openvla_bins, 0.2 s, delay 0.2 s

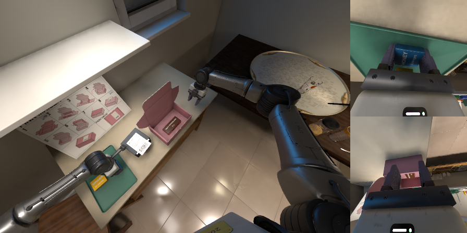R 117 -101 737, -20 66 73, 76 57 -30, 44. L -323 276 639, 0 48 87, 70 62 -34, 56. Base. Head -22 61. Camera 1490, 0 -48 -88

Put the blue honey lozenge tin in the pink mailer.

128 128 128 128 128 128 119 142 104 99 128 128 127 142 128 128 128 128 128
